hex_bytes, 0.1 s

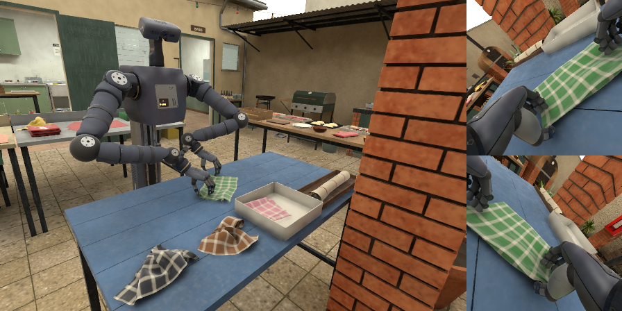R -110 507 962, 17 98 -1, 98 -17 4, 36, tips 15 21 124, 21 72 125, 4 72 125, -12 72 122, -27 74 109. L -96 508 1172, 15 99 -2, -97 15 17, 36, tips 15 -21 124, 21 -73 126, 4 -72 125, -13 -73 121, -28 -75 109. Base. Camera 529, 1 32 95, 100 -4 0

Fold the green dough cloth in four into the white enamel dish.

800800800800800800A178008008008008008008008008008008008008008008007FE8077F9800800800A11800800800800800800800800800800800800800800800800800800
